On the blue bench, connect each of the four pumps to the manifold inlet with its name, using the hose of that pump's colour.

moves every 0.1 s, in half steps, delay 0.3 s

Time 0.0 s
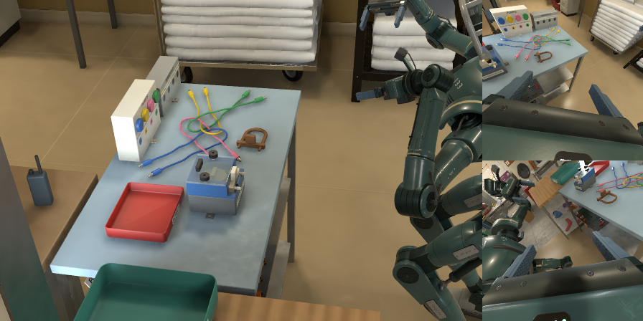C536 R599723738463543417419528551110e667757790 L578722636442551564578512561110e593750553

hold
R500496500 L500496500
R500484500e500484500 L500484500e500484500
R500470500e500470500 L500470500e500470500
R500456500e500458500 L500456500e500456498
R500452500e496454500 L500450500e504448496
R500450500e496454500 L500450500e504448496
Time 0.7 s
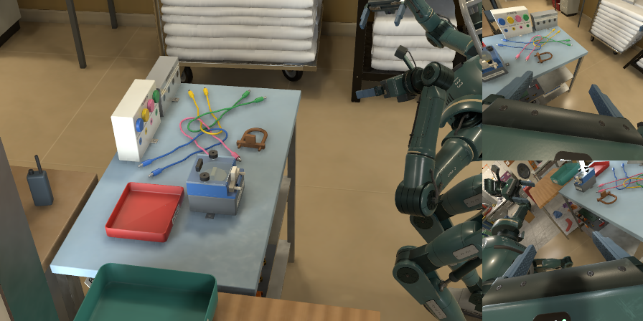C536 R599719738463542417419528551110e666754790 L578718636442551564578512561110e593746553

R500456500e498458500 L500456500e502454498
R500464500e500462500 L500464500e500462500
R500466500e502466500 L500466500e498466502
R500464500e500464500 L500464500e500464500
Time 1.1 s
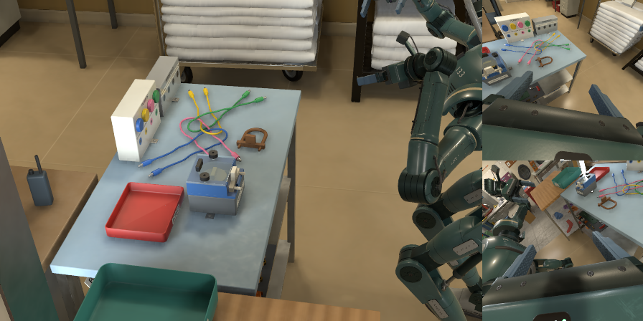C536 R599709738463542417419528551110e666745790 L578708636442551564578512561110e594736552

R500466500e502466500 L500466502e500466500
R500464500e502464500 L500464500e500464500
R500462500e500462500 L500462500e500462500
R500462500e500462500 L500460500e500460500
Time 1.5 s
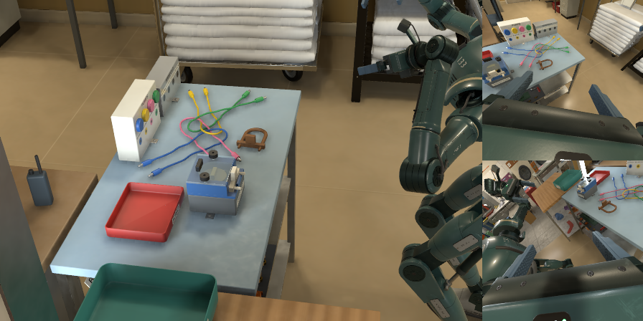C536 R599701738463542417419528551110e666737790 L578700636442551564578512561110e594728552

R500468500e502464500 L500466500e498468504
R500478500e506474500 L500478500e494482506
R500492500
hold
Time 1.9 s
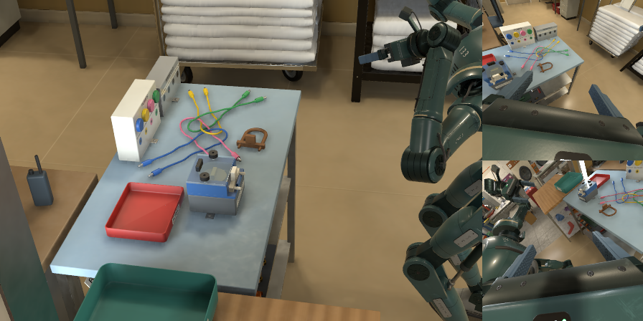C536 R599694738463543417419528551110e666729790 L578692636442551564578512561110e594720553

hold
hold
hold
L500500500 B501501501
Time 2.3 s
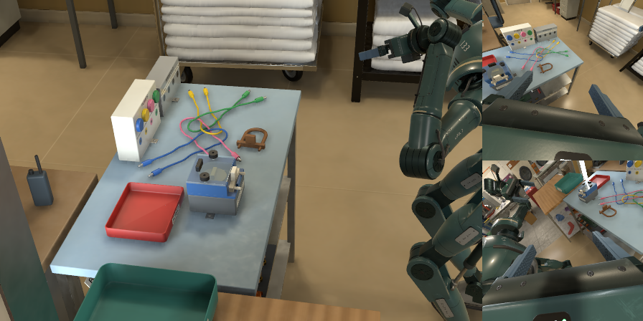C536 R599693738463543417419528551110e667728790 L578692636442551564578512561110e593720553

B507503507
B516507517
B525511528
B534516537
B542520546
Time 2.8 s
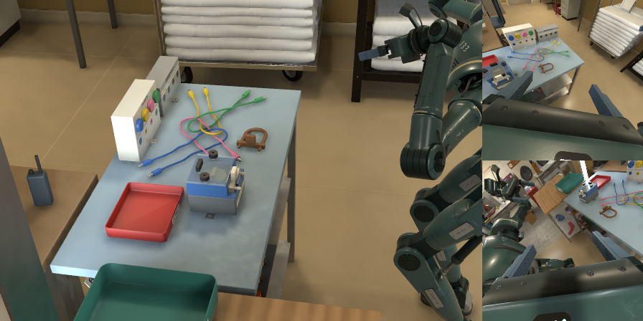C536 R595692736465542417418528549110e660728790 L576691634440551562577512563110e592720551

B549524553
B554527559
B557529564
B560531567
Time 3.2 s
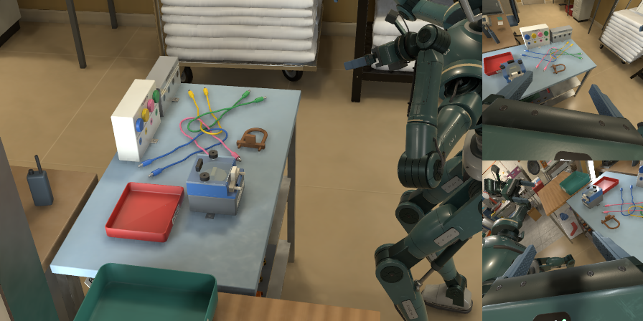C536 R566693724476542413412528538110e625728786 L562691620433551554568512573110e588720540

B561532569
B562532569
B560531567
B557529564
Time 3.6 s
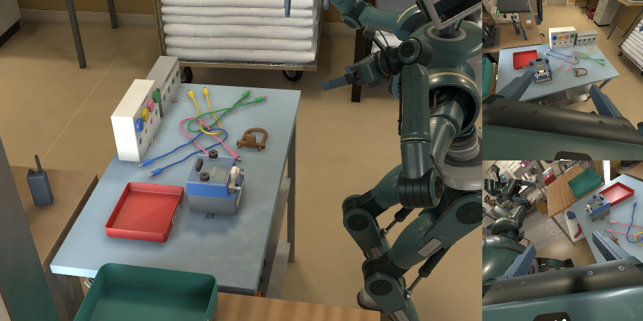C536 R528693699493542410406528520110e573728771 L543692595424551540552512584110e585720523

B553527559
B548524553
B542520546
B534516538
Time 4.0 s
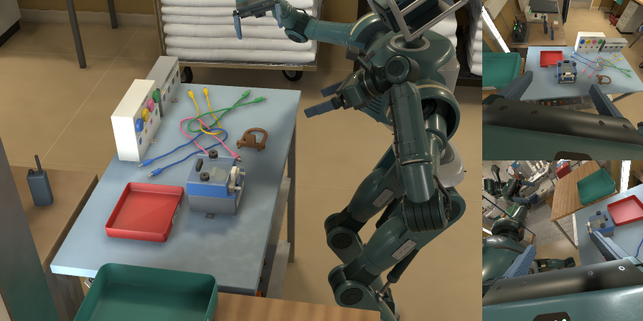C536 R495693667511543410404528502110e527728746 L530692568418551525535512593110e585720505

B525512528
B516507518
B507503508
hold
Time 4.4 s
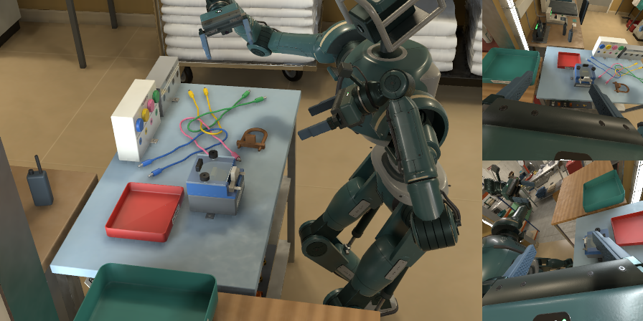C536 R479693644521543412405528491110e501728727 L525692551415551515525512596110e587720495

hold
hold
hold
R488518505502504500460
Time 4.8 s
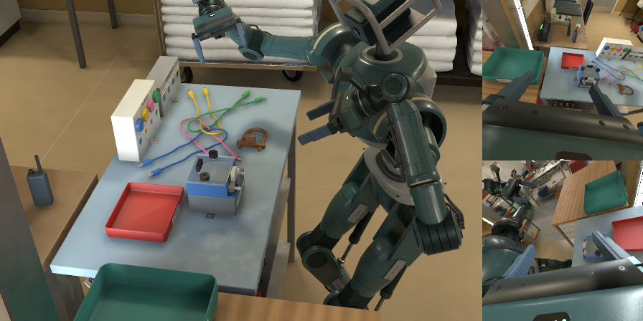C536 R478692642522542412405528490110e498728725 L525692549415551514523512597110e588720493

R477538513506508502460
R465560518510512504460
R455576522516516507460
R447588525520524507460
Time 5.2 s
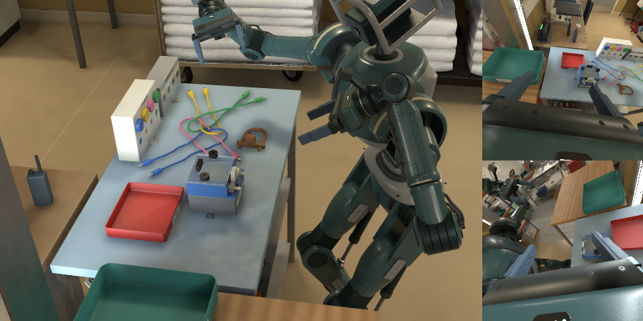C536 R475696643519544412404528493098e500729727 L525692549415551514523512597110e588720493

R442594529524530507460
R440598533528532505460
R438600533532534504466
R438600533532536504500
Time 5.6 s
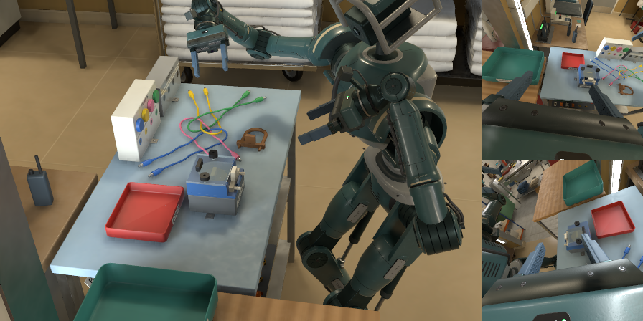C536 R464714648503556417403523512062e505732733 L525692549415551514523512597110e588720493

R440598535532538502500
R442598537532538500500
R442596537532536498500
R442596537530534495500
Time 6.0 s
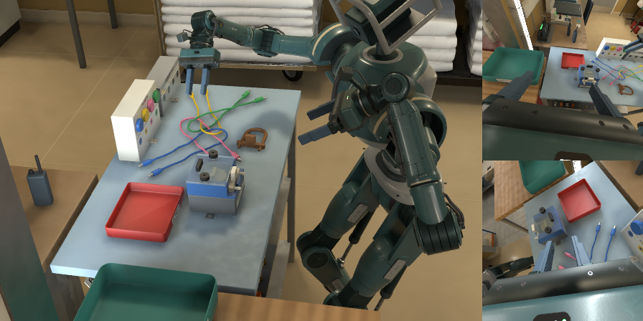C536 R452735656482573434410515541028e509732736 L525692549415551514523512597110e588720493

R444596535528534493500
R448596531526530493500
R453592526522526493500
R461580514516520493500
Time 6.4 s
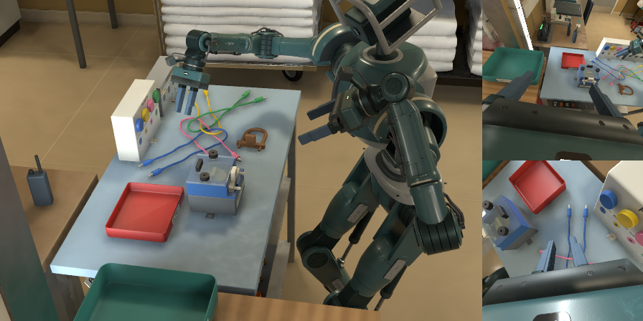C536 R439756664471586458424506565028e508735734 L525692549415551514523512597110e588720493

R472564505510514495500
R482542499506508498500
R490526500504504500500
R496514498
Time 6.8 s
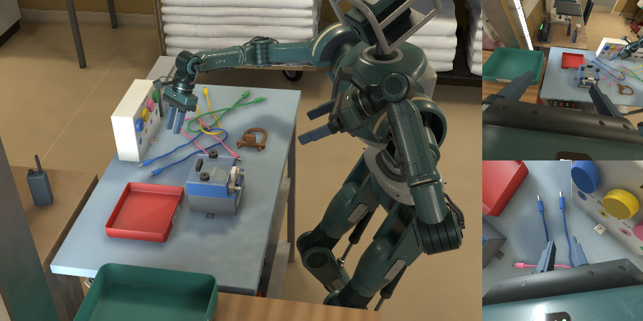C536 R431773667471592474435501576028e504739728 L525692549415551514523512597110e588720493

R498508498
hold
hold
R500500500
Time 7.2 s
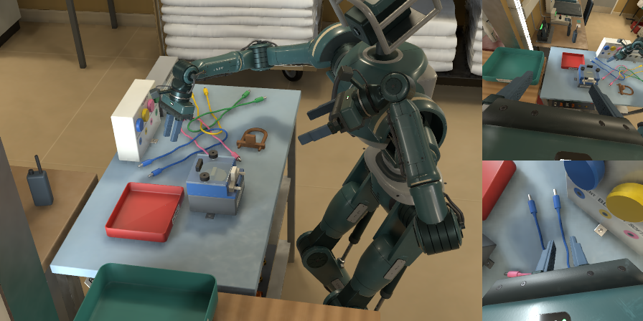C536 R429777667471593476436500577028e503740726 L525692549415551514523512597110e588720493

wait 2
R510508508500500500494
R517518513
R510530506
R494540494
R485544487
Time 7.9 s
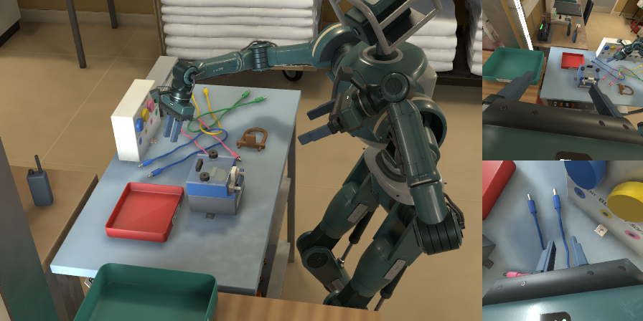C536 R431778668471593476436500577023e505740728 L525692549415551514523512597110e588720493

R483538485
R481524485
R481510485
R487502487
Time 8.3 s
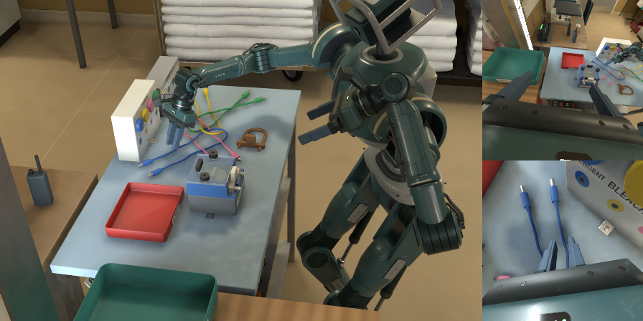C536 R429786667471593476436500577022e504744726 L525692549415551514523512597110e588720493

R492502494
R496502496
R498502498
hold
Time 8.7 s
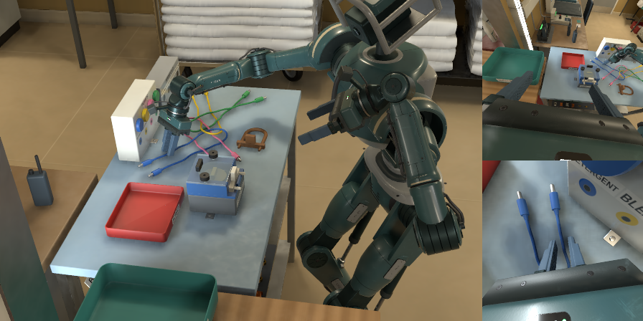C536 R426789664471593476436500577022e502744722 L525692549415551514523512597110e588720493

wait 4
R500500502
hold
hold
hold
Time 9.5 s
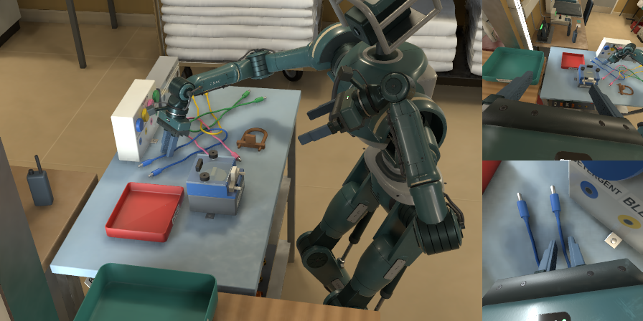C536 R426789664471593476436500577022e502745722 L525692549415551514523512597110e588720493

R500500500500500500496
hold
R500500500500500500496
hold
R500500500500500500496
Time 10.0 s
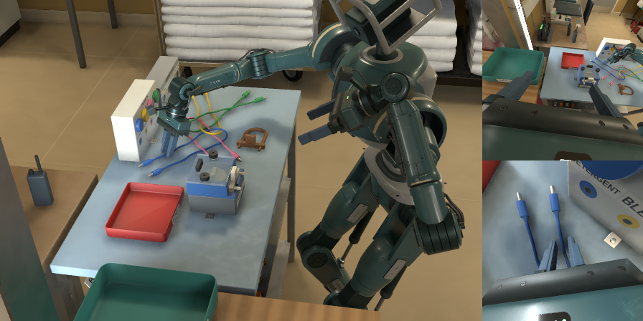C536 R426789664471593476436500577018e502745722 L525692549415551514523512597110e588720493

hold
R500500500500500500497
hold
R500500500500500500497
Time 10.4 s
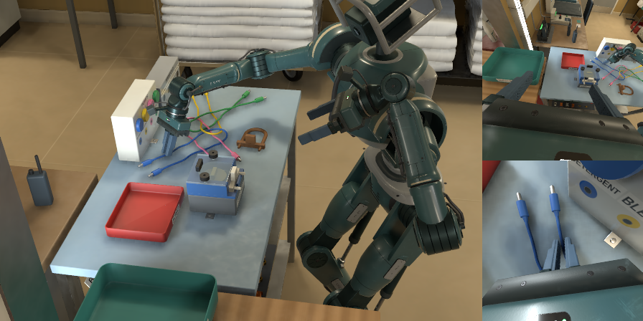C536 R426789664471593476436500577010e502745722 L525692549415551514523512597110e588720493

hold
hold
hold
R508498500
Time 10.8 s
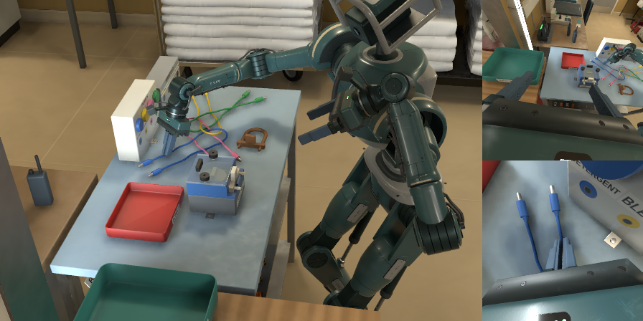C536 R426789664471593476436500577005e502745722 L525692549415551514523512597110e588720493

R522492501500500500506
R534490504500506498500
R540494506500514498500
R540498506500518498500
R538500506500516498500
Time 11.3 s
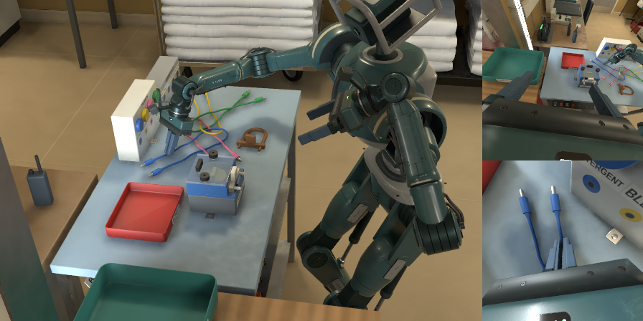C536 R430788664470593477438500578005e504744725 L525692549415551514523512597110e588720493

R534502506500510498500
R528506503
R520506501500502500500
hold
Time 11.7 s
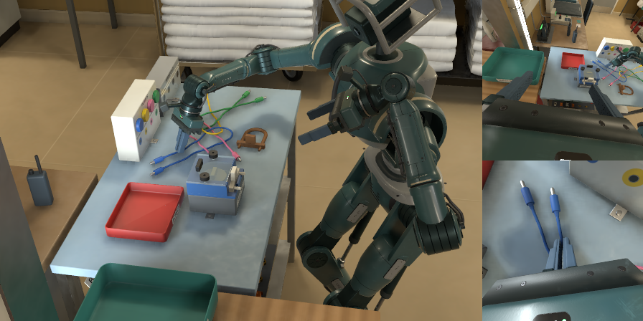C536 R438788665469593480446500584005e508744729 L525692549415551514523512597110e588720493

hold
hold
R500500500500500500523
hold
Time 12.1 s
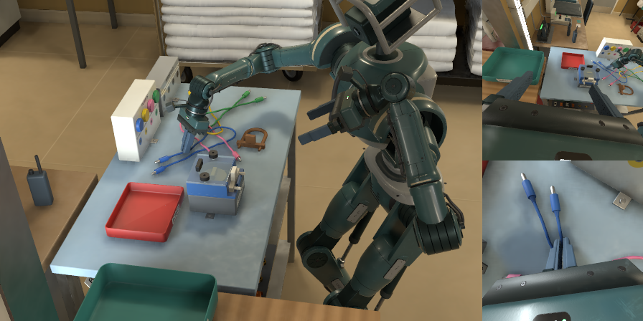C536 R440789666468593480447500585005e509744731 L525692549415551514523512597110e588720493

hold
hold
hold
hold
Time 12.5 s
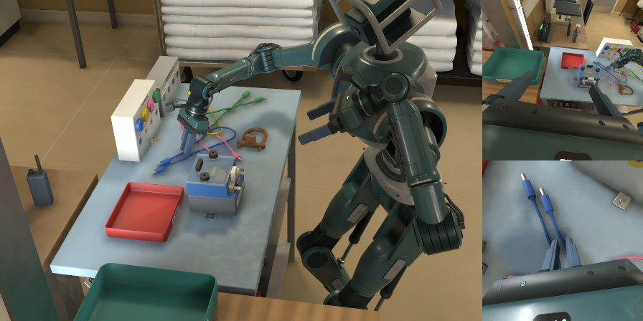C536 R440789666468593480447500585023e509744731 L525692549415551514523512597110e588720493

R496492498
R490476496
R479462489500504500500
R465456480500508500500
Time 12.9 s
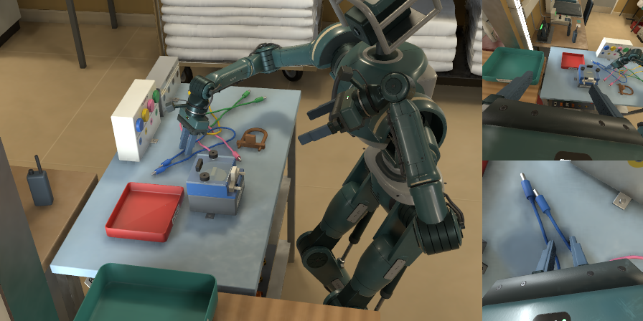C536 R440788666469593480447500585028e509744731 L525692549415551514523512597110e588720493

R459462476500510502500
R465470478500508502500
R477480485
R484488491
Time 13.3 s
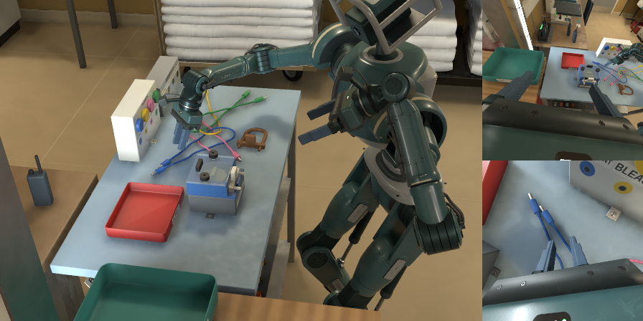C536 R434780662467593482451500587028e504743725 L525692549415551514523512597110e588720493

R490496496500502500500
R494498498
R498498498
hold
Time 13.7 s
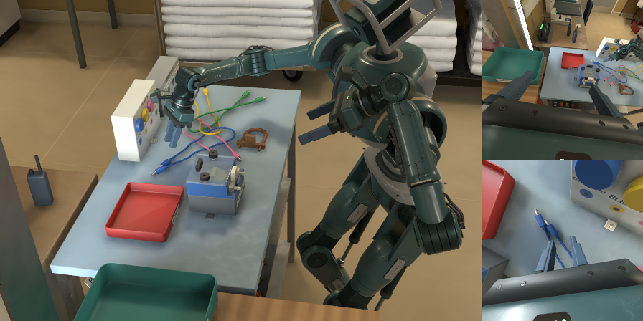C536 R430777660467593482453500588028e501742721 L525692549415551514523512597110e588720493

hold
R498500500
hold
hold
hold
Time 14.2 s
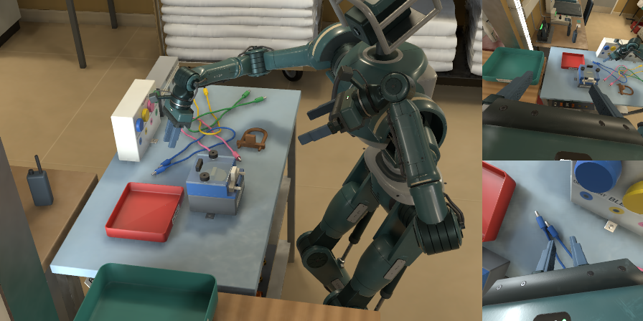C536 R429777659467593482453500588028e500742721 L525692549415551514523512597110e588720493

R506500506498486502500
R513500513498474504500
R515502517496468506500
R515504517496466504500
R515506515496466504500
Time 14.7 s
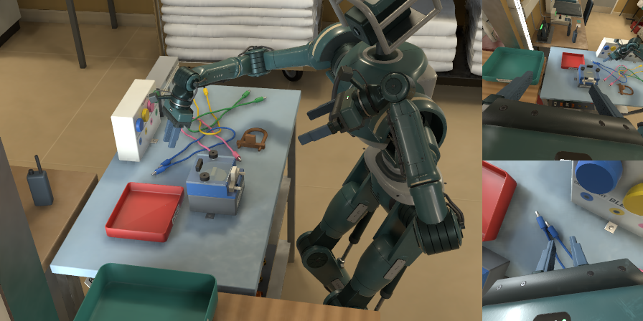C536 R430777660467592480448500585028e502742724 L525692549415551514523512597110e588720493

R512512509496468504500
R502524500498476504500
R493536490498486502500
R489544483
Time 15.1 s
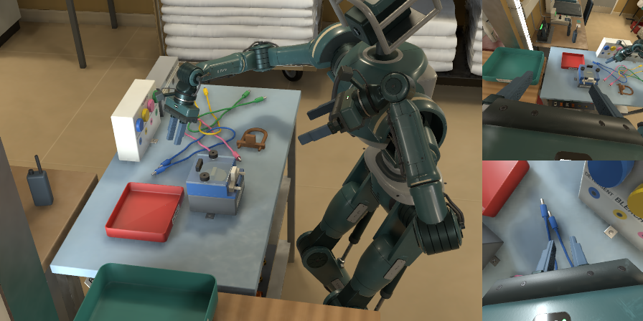C536 R433778663470590469429500570028e506741729 L525692549415551514523512597110e588720493

R487544479500498500500
R485532471
R484516461
R480504461
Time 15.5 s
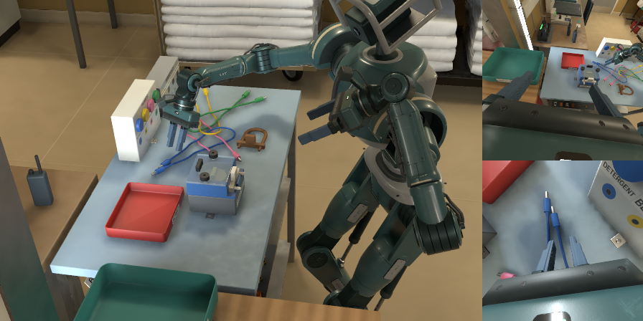C536 R432785661472590465422500563028e505745726 L525692549415551514523512597110e588720493

R480502469
R485502481
R491502490
R494502494
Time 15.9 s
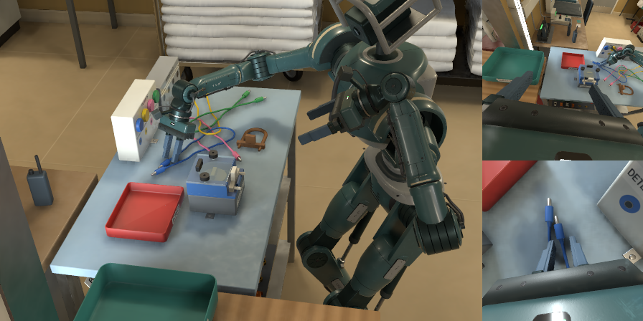C536 R428789654472590466422500563028e501746719 L525692549415551514523512597110e588720493

hold
R500502500
hold
hold
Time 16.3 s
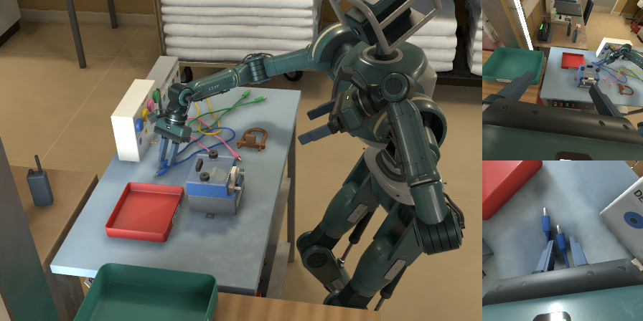C536 R426789651472590466422500563028e500747717 L525692549415551514523512597110e588720493

hold
R500500500500500500472
hold
hold
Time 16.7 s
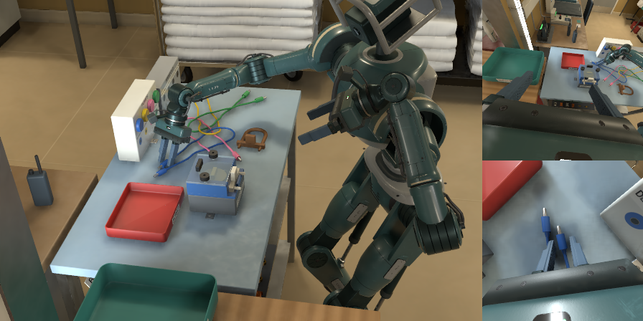C536 R426790652472590466422500563028e500747717 L525692549415551514523512597110e588720493

hold
R500498500
R500484502
R502466504500502500500
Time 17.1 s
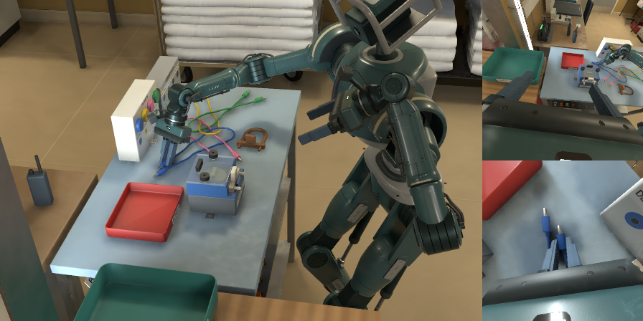C536 R426790652472590466422500563015e500747717 L525692549415551514523512597110e588720493

R502452506500520500500
R502450508500542500500
R499450512500560500500
R499456514500570500500
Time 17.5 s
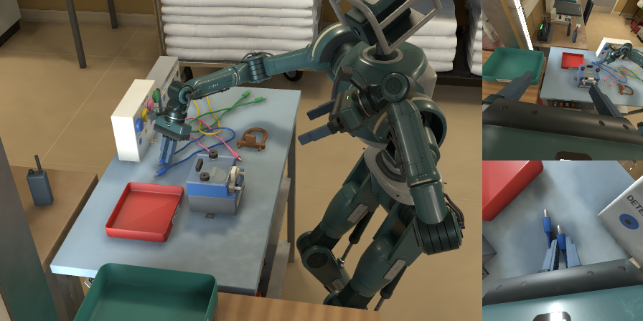C536 R426785652471590466423500564014e500745718 L525692549415551514523512597110e588720493

R499458516500576502500
R499462516500576502500
R497476522498572500500
R493494526498566500500
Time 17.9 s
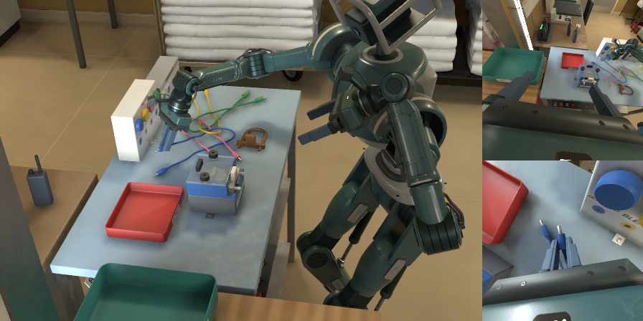C536 R426775655459589482459500591014e499742718 L525692549415551514523512597110e588720493

R491510522500550500500
R491520512502532500500
R494520506502518500500
R496516502
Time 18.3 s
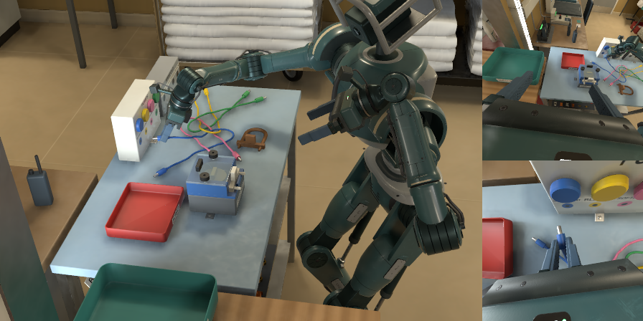C536 R425771660454589503508501600014e496743713 L525692549415551514523512597110e588720493

R498510502
R498506502
hold
R498500500
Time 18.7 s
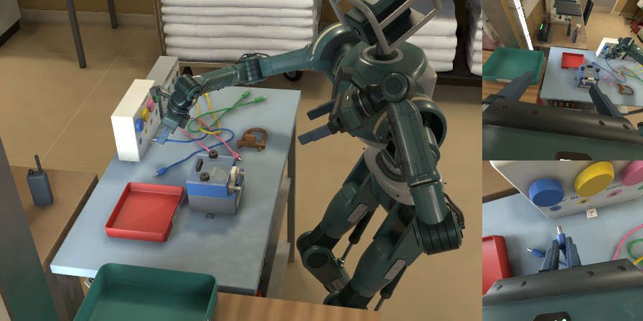C536 R424775661455589509519500598014e496744712 L525692549415551514523512597110e588720493

hold
hold
hold
R482504501498500500500
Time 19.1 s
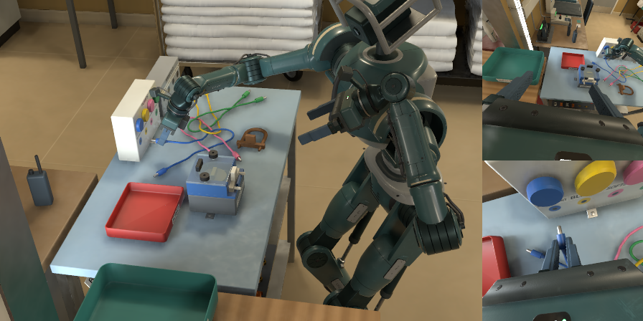C536 R424775661455589509519499598014e496744712 L525692549415551514523512597110e588720493

R464508504
R460506506
R466504504
R476500505500502500500
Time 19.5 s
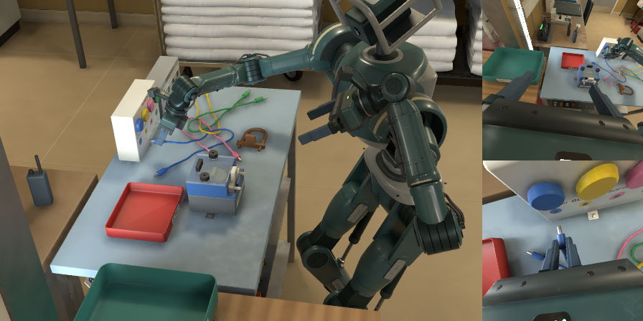C536 R420776661455589508519500598014e495743710 L525692549415551514523512597110e588720493

R482500503
R482500503500500500500
R478500503
R472500505
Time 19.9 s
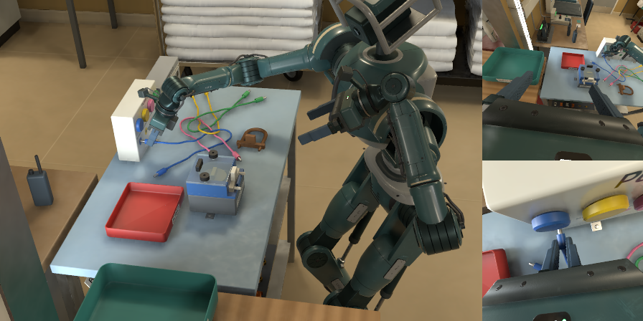C536 R415776662456589509520500598014e494742707 L525692549415551514523512597110e588720493

R468500506
R464502506
R460502508
R458502508
